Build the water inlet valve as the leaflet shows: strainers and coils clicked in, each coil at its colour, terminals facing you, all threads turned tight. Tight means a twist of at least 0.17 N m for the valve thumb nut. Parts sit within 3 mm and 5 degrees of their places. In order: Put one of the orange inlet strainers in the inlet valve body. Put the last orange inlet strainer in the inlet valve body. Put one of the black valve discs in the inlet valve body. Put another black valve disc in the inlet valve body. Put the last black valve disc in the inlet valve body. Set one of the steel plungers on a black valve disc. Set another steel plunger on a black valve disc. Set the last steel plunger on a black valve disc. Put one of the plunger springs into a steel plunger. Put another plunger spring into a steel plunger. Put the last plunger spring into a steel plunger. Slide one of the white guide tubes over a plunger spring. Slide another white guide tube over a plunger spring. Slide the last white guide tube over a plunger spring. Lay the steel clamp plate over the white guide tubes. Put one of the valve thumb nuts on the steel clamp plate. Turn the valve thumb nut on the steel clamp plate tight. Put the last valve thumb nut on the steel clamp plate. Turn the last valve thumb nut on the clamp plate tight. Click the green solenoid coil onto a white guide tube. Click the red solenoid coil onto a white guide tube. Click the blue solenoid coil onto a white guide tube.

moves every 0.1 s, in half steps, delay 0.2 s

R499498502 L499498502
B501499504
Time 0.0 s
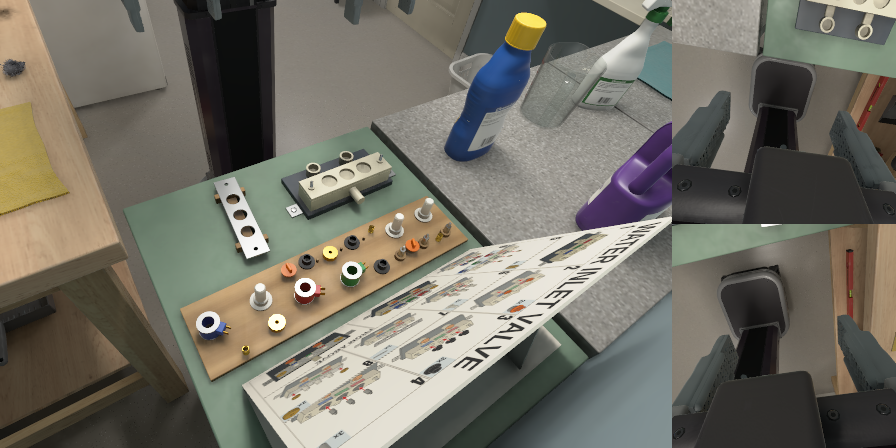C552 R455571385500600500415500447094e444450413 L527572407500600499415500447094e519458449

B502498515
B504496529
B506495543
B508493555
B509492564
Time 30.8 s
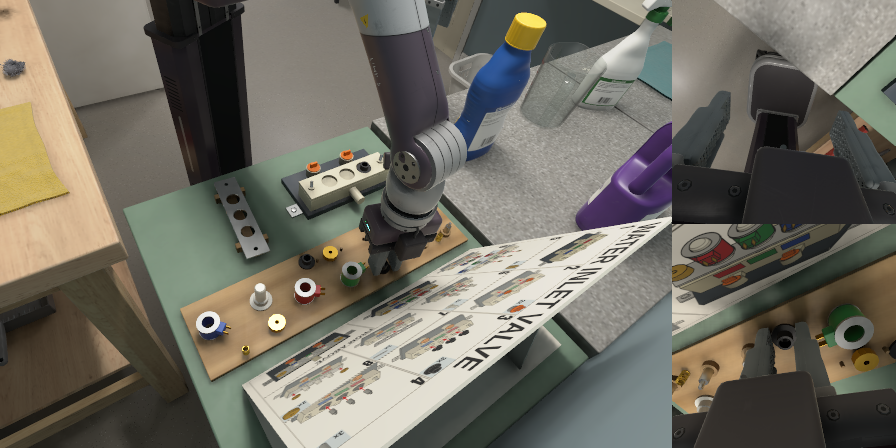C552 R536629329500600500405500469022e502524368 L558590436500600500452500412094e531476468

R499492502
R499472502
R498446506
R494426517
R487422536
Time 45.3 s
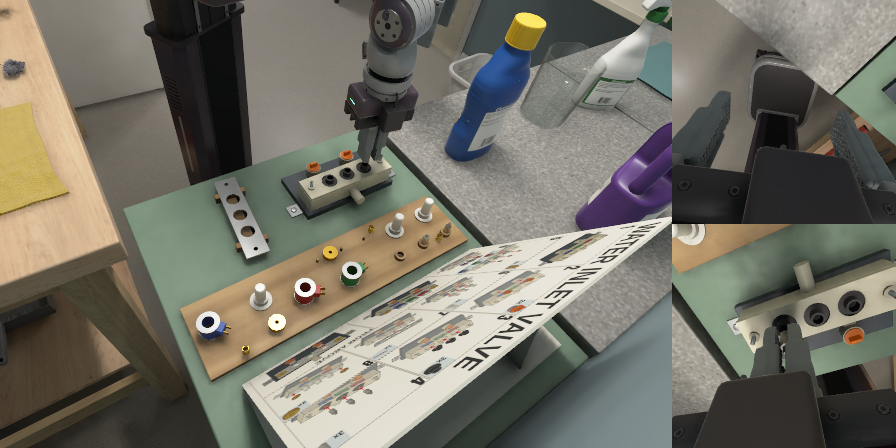C552 R529615374500600500408500461009e503495391 L558590436500600500452500412094e532477468

hold
hold
hold
R499500502
R500504500
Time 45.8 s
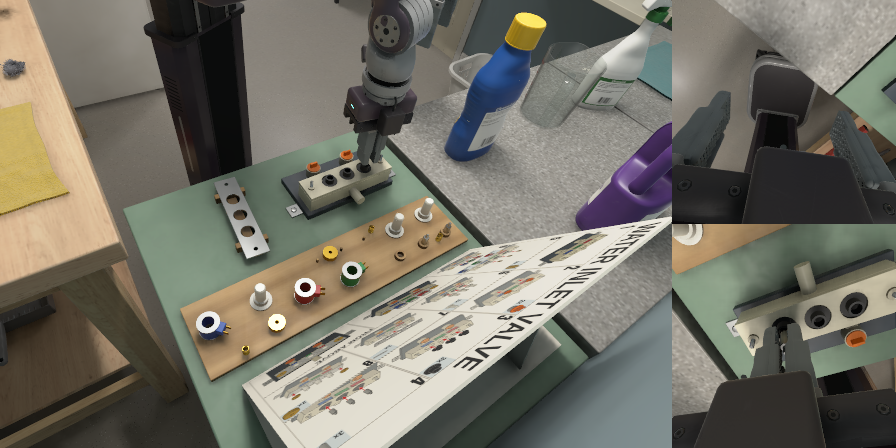C552 R529616374500600500408500461009e503495391 L558590436500600500452500412094e532476468

R499506502
R499506502
R499504502
hold
hold
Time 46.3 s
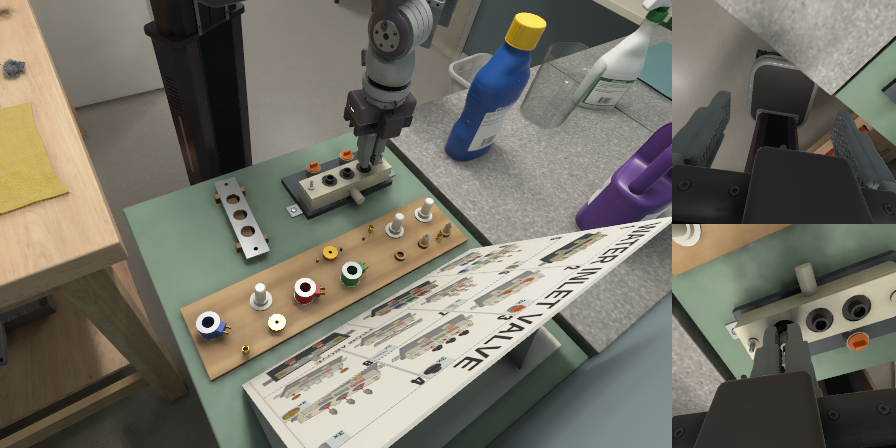C552 R529617374500600500408500461009e504497391 L558590436500600500452500412094e532476468

hold
R499502502
R499506502
R499508502
R499506502500500500510
R497504501500500500508
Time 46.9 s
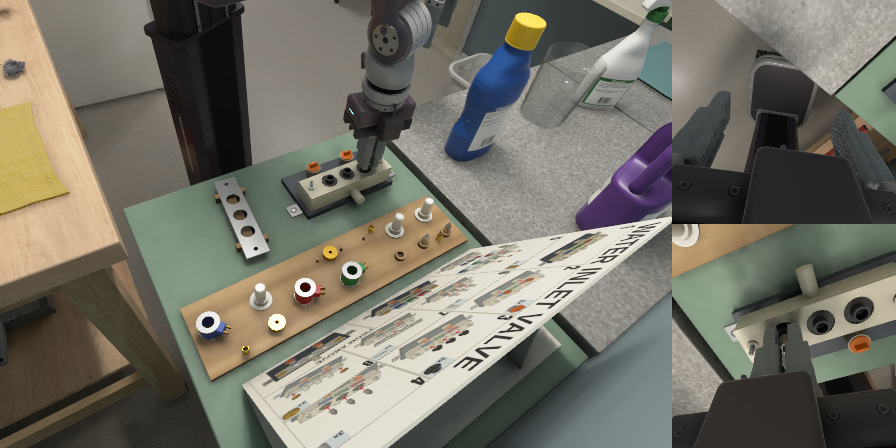C552 R529618374500600500408500461009e504498391 L558590436500600500452500412094e532476468

R497496501
R500470500
R507446492
R528448466500496500500
R548468439500492500500
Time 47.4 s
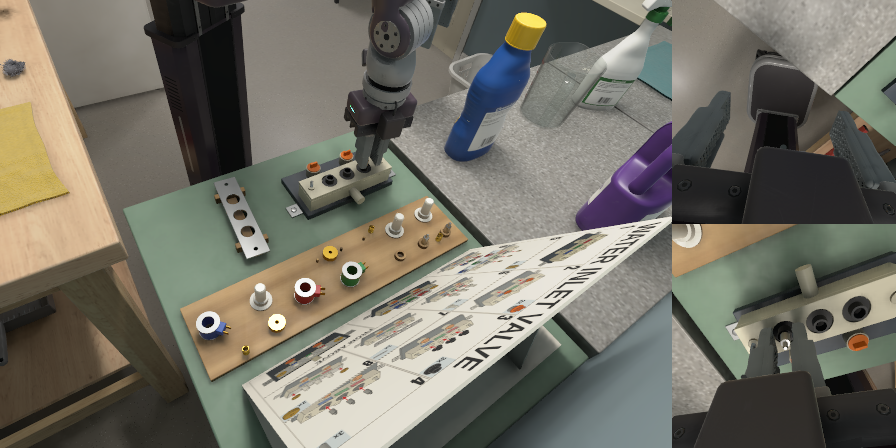C552 R529615373500600500408500461017e504497391 L558590436500600500452500412094e532476468

R561488423500488500500
R568502416500486500500
R568506416498486499500
R564508421498486499500
R552514434498488499500
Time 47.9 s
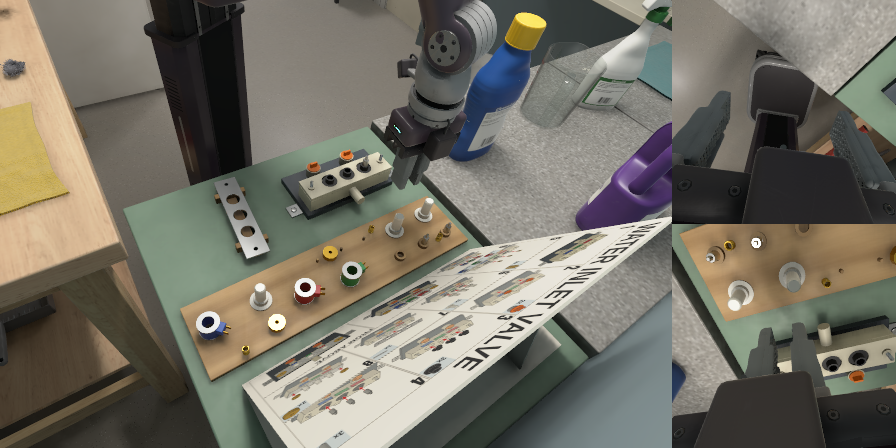C552 R544610355500600501412500452017e505500385 L559590436500600500452500412094e532477468

R538520450498492499500
R521516474
R507506492
hold
hold
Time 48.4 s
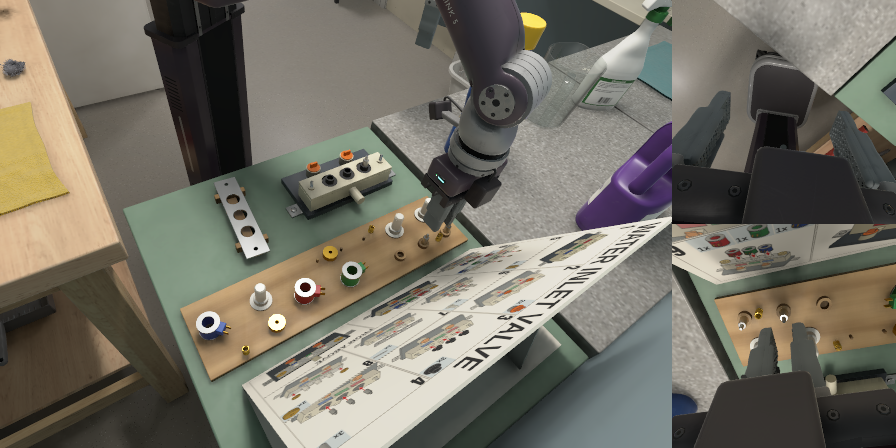C552 R554614341499600501416500446017e510517377 L558590435500600500452500412094e531476468

R499522504
R499546502
R499554502
R499548502
R499532504
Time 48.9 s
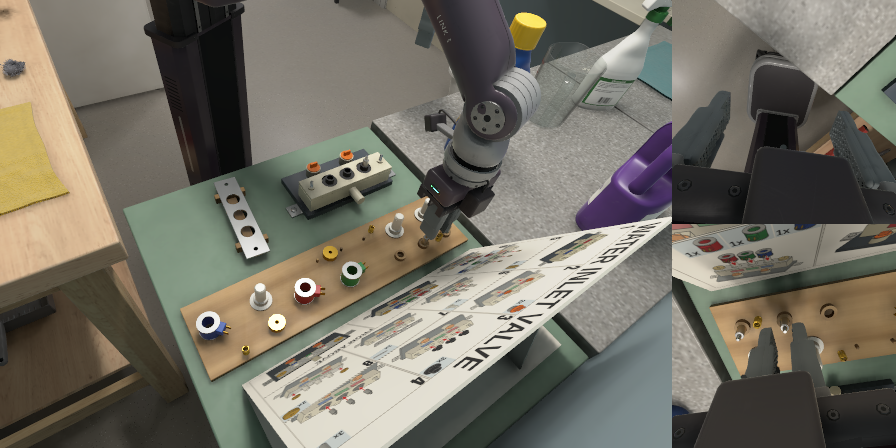C552 R555621341499600500416500446017e511521377 L558590436500600500452500412094e531476468

R499516504
R499508504
R499504502
R499500502
hold
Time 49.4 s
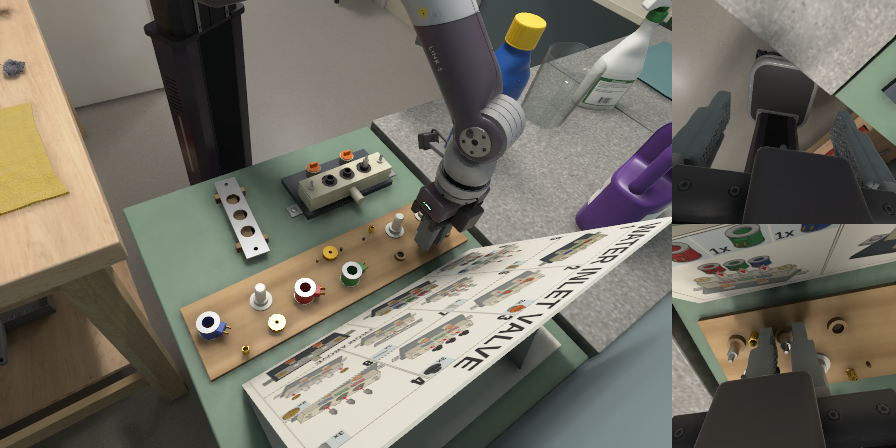C552 R555628341499600500416500446017e512528376 L558590436500600500452500412094e531476468

hold
R499498502500498500483
hold
hold
hold
R499492502
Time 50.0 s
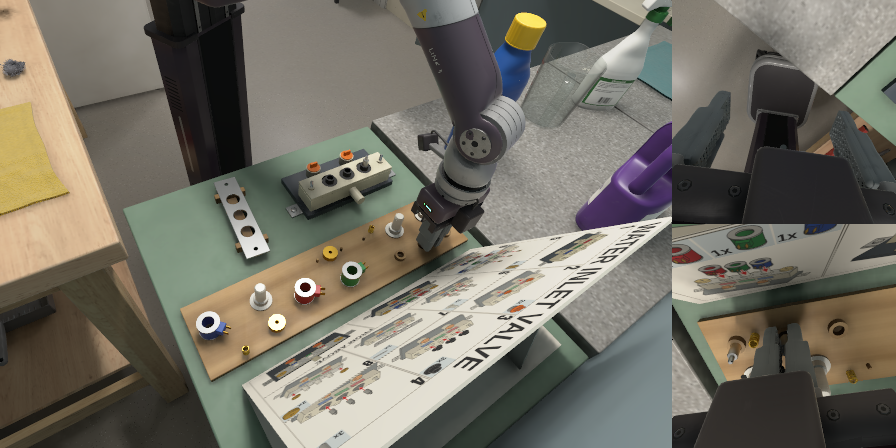C552 R555628341500600500416500445009e512529376 L558590436500600500452500412094e531476468

R499470502
R496442505
R487420512
R474412522500500500500
R450434541
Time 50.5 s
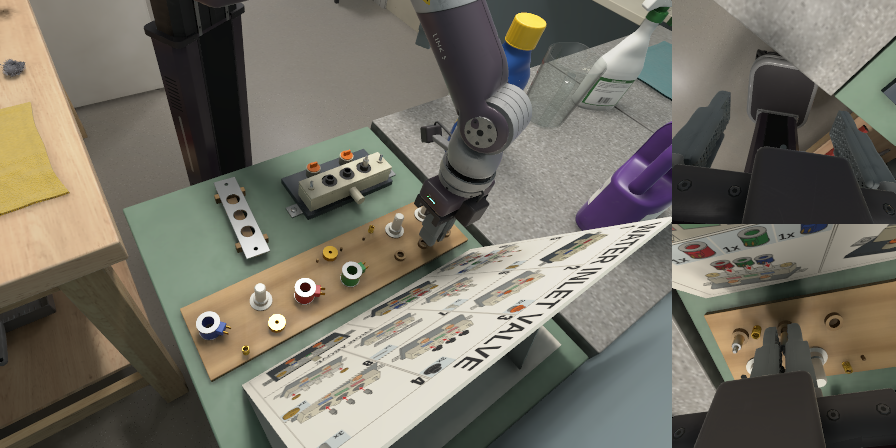C552 R555622341500600500416500445009e511523377 L558590435500600500452500412094e531476468

R431464559
R419484568
R418492572
R418494572
R419498568
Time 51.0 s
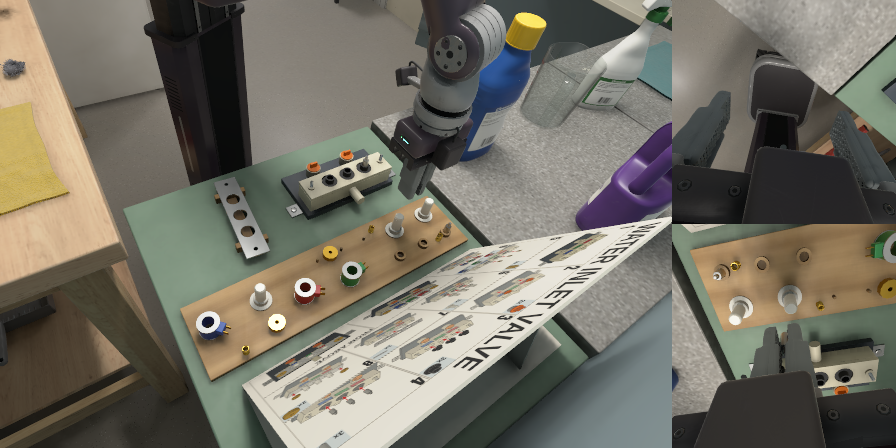C552 R541608352501600499416500445009e504500383 L558590436500600500452500412094e532476468

R431514558
R447532544
R471536526
R490528509
R499514502
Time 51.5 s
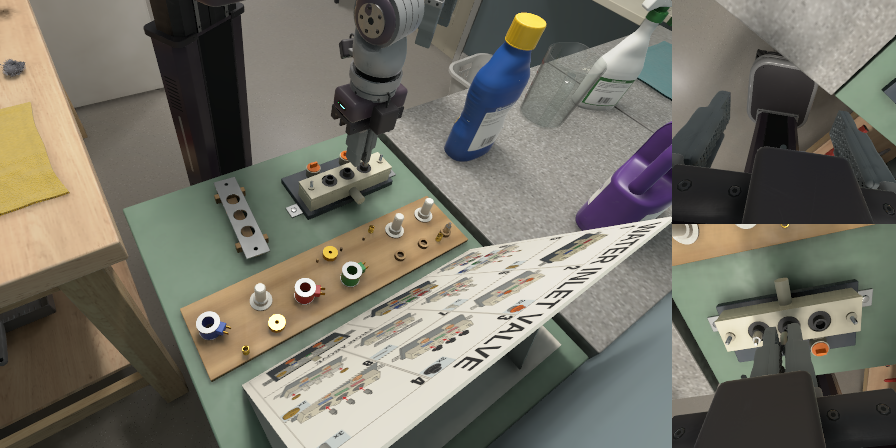C552 R522612368500600500416500445009e498492389 L558590436500600500452500412094e532477468

hold
hold
hold
R499500504
R499504502
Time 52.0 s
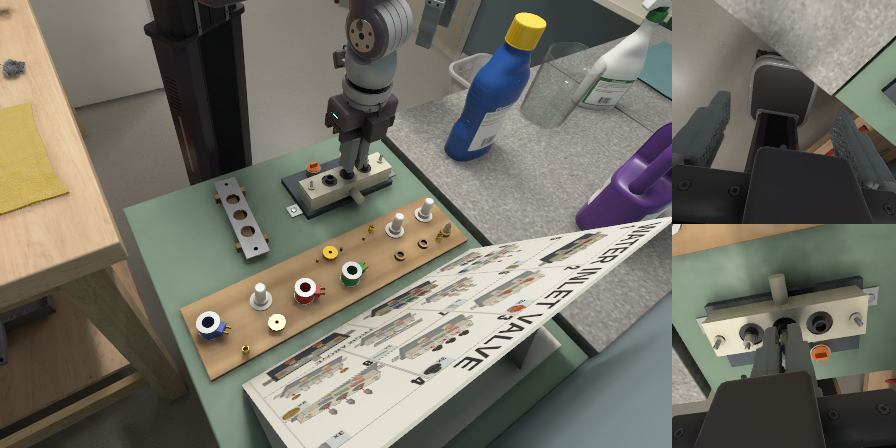C552 R521616369500600500416500445009e499495388 L558590436500600500452500412094e532476468

R499506502
R499508502
hold
hold
hold
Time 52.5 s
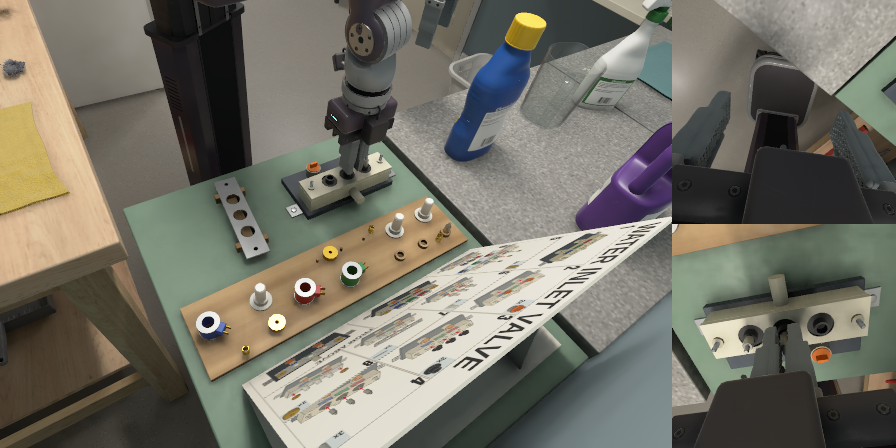C552 R521617369500600500416500445009e499496387 L558590436500600500452500412094e532477468

R499502502
R499506502
R500508500
R500508500500500500510
R497504501500500500508
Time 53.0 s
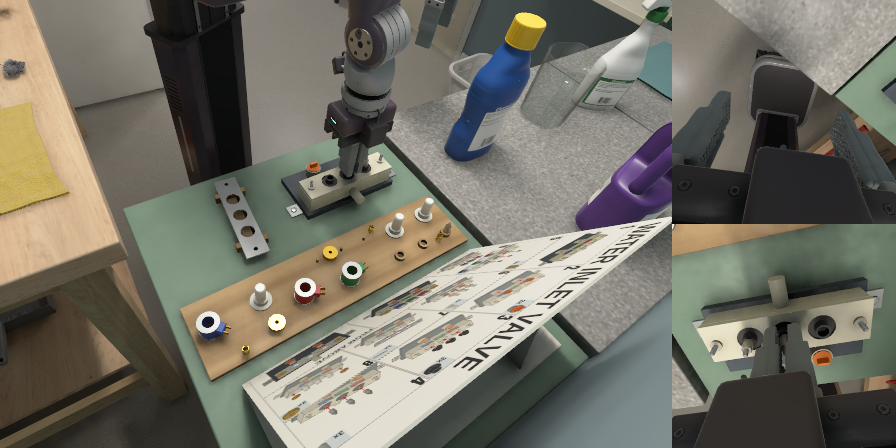C552 R522619369500600500416500445009e500497387 L558590436500600500452500412094e532476468

R497496501
R502470501
R509448499500498500500
R535448487500482500500
R566462473500462500500
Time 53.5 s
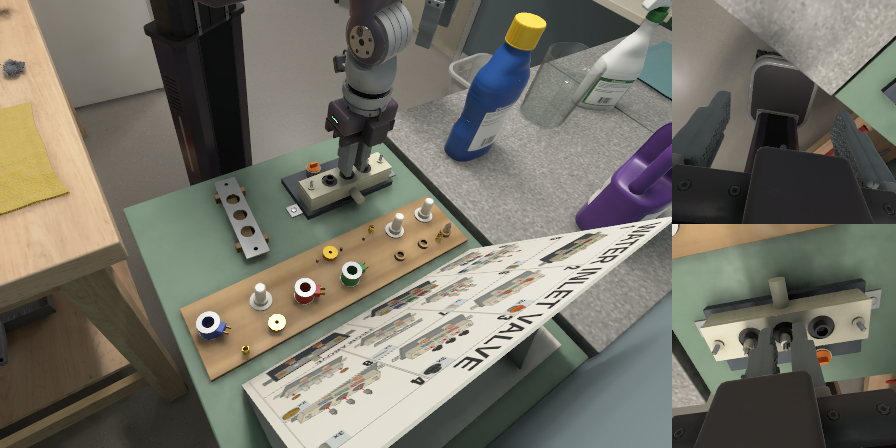C552 R522616368500600500417500445017e499496387 L558590436500600500452500412094e532476468

R584484465500444500500
R591500462500432500500
R592506460501428498500
R591504462501428498500
R591504462499428497500
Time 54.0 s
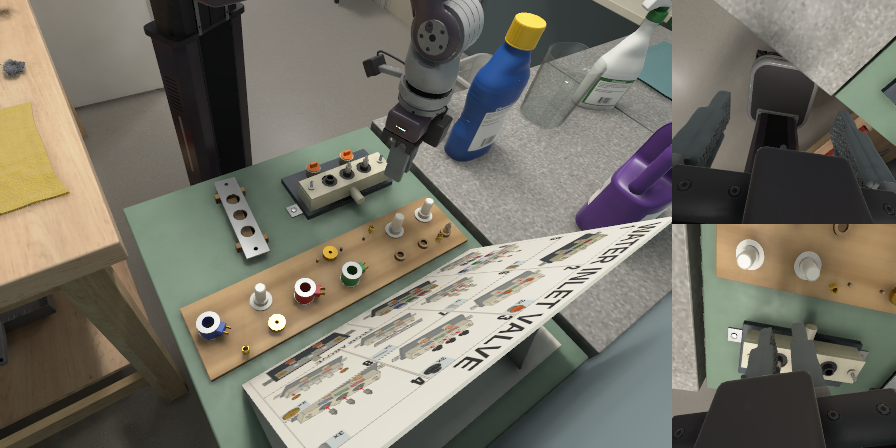C552 R542610360499600500450500414017e504498387 L559590436500600500452500412094e532477468

R589506463499430497500
R573514470499442497500
R553520479499458497500
R528514489499478497500
hold
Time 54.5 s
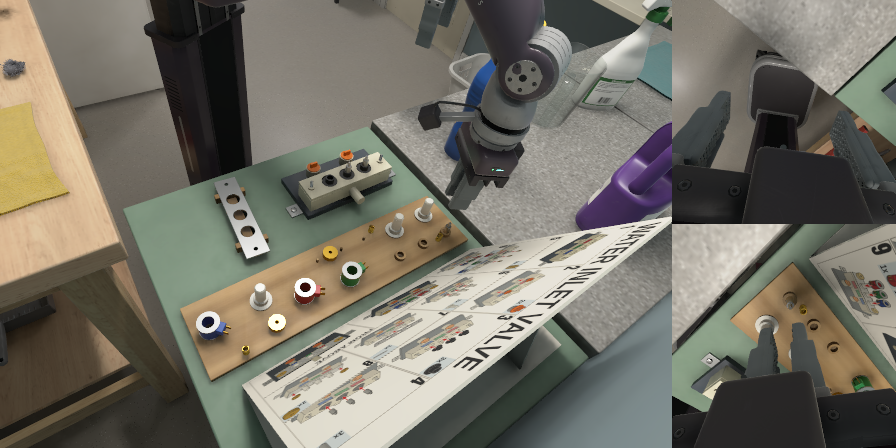C552 R564613350499600501508501400017e515516383 L558590436501600500452500412094e531476468

hold
R499498502498500499500
hold
hold
hold
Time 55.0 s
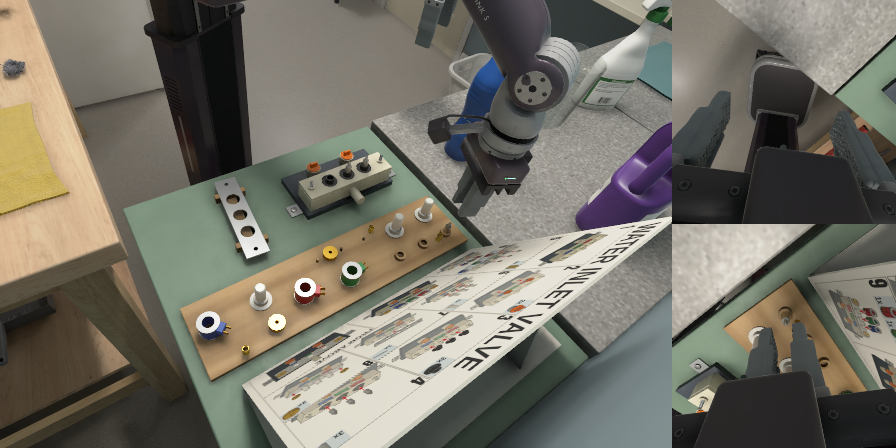C552 R566614349500600500514500401017e516522383 L558590436500600500452500412094e531476468

hold
R497522503
R497546501
R497554501
R499548502
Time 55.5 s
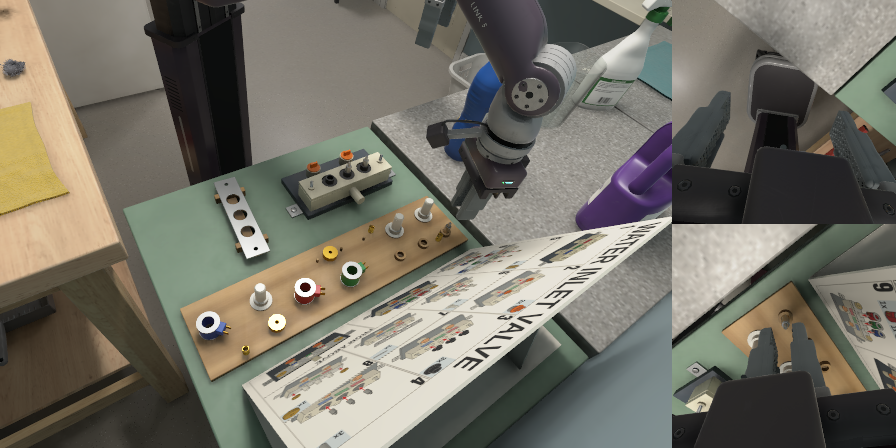C552 R566618349500600500514500401017e517523383 L558590436500600500452500412094e531476468

R499532502
R499518502
R497508503
R499504504
R499500502
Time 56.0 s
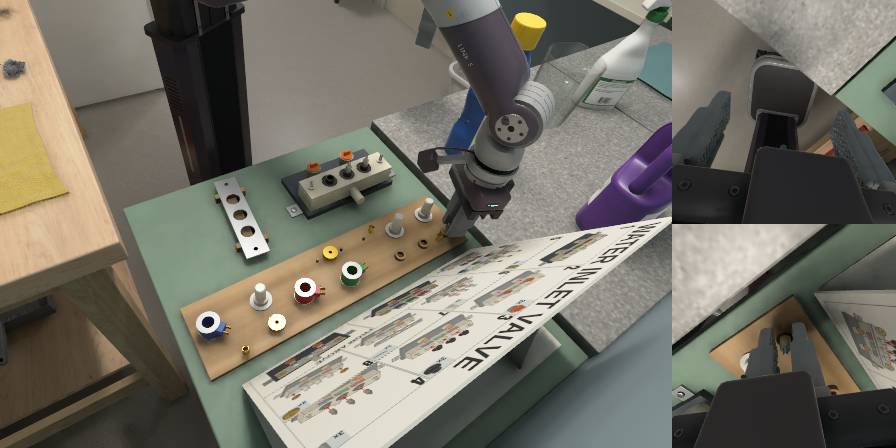C552 R566628349500600500514500401017e517533382 L558590436500600500452500412094e531476468

hold
hold
R497498503500500500483
hold
hold
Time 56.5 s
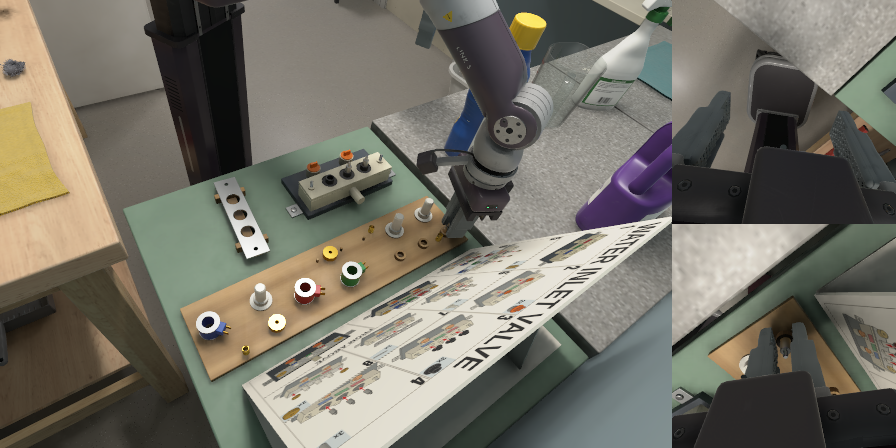C552 R566628349500600500514500401017e517534382 L558590436500600500452500412094e531476468

hold
R499492502
R499470502
R497444503
R485420507
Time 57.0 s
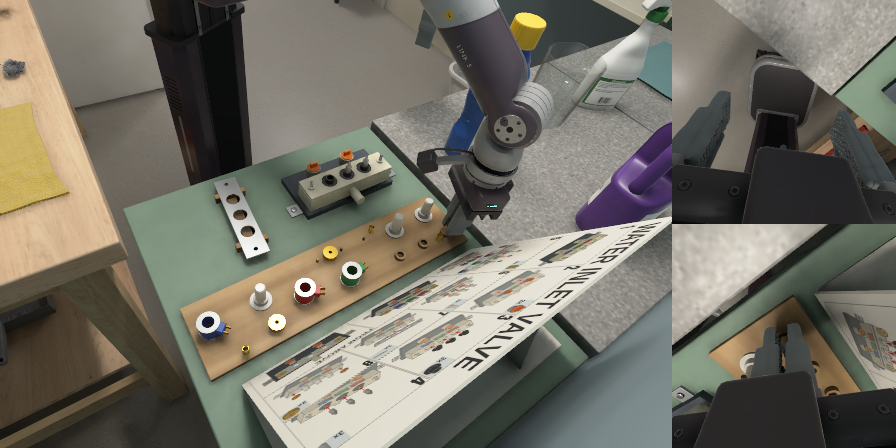C552 R566627349500600500514500401009e517534382 L558590436500600500452500412094e531476468

R470412512
R441434521500502500500
R415464528502504501500
R401484531501506503500
R398492532501506503500
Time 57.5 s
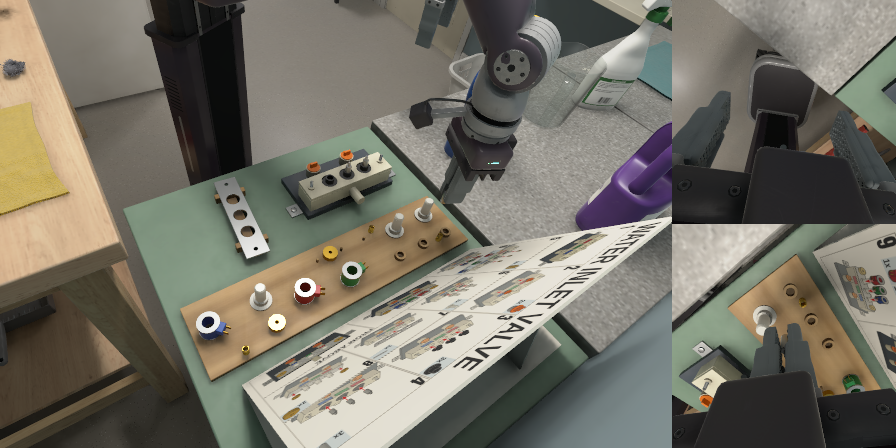C552 R558610352501600500513499401009e513512384 L558590436500600500452500412094e531476468

R400496533501504503500
R400496533501504503500
R398496532501506503500
R401498531
R417514527499504502500
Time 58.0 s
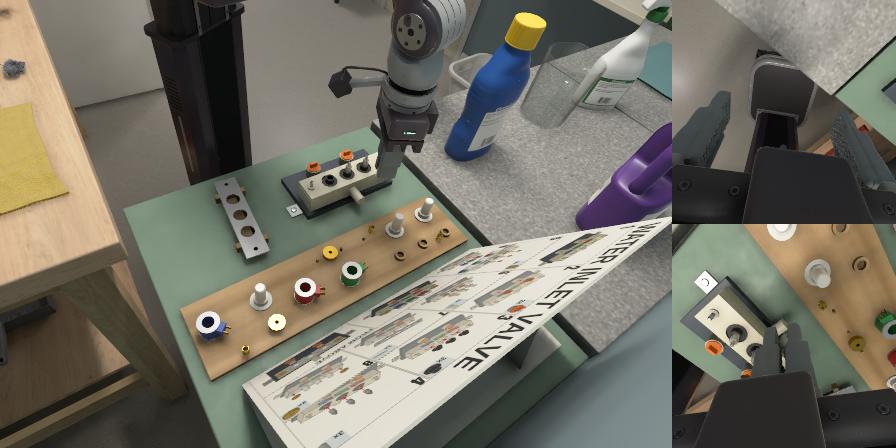C552 R531608360501600500508500400009e501495386 L558590436500600500452500412094e532476468

R438532522
R465534513
R487526506
R497514503
R499504502
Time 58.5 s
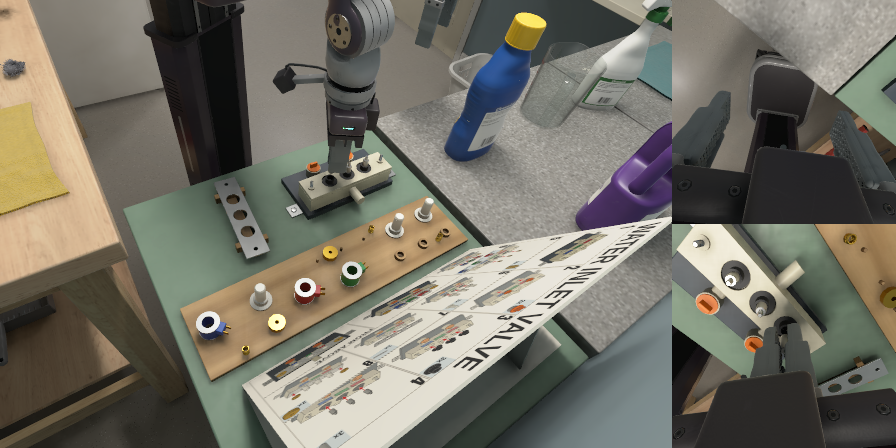C552 R515614365500600500506500400009e494493386 L558590436500600500452500412094e532477468

hold
hold
R499500502
R502502501
R502506501
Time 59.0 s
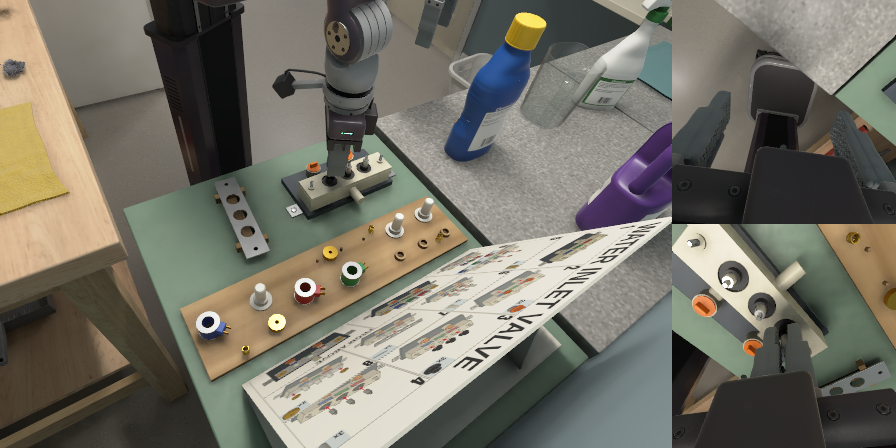C552 R515616365500600500506500400009e495494385 L558590436500600500452500412094e532476468

R499508502
hold
hold
hold
R499502502
